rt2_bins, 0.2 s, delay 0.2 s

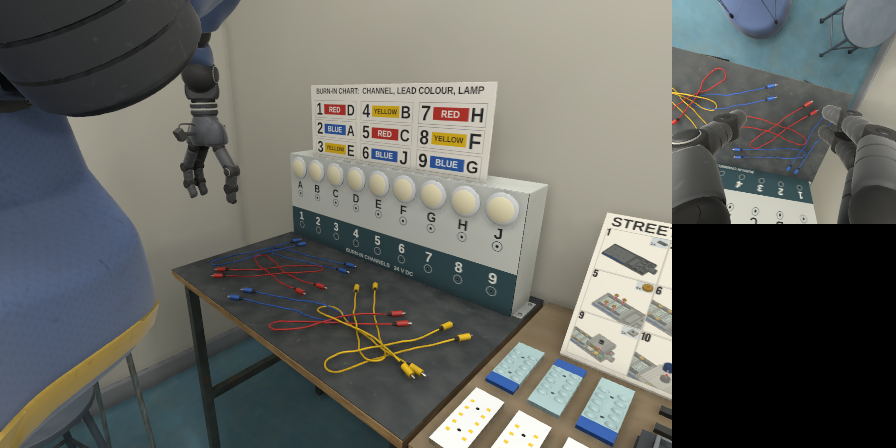R 630 81 280, -1 0 -100, 28 96 0, 99, tips 0 -62 177, 15 60 178, -15 60 178. Base. Camera -148 -495 511, 89 30 -33, 32 -95 -1

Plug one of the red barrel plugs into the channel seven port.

0 129 126 127 128 128 128 89 128 128 128 128 128 128 128 128 128 128 128 128
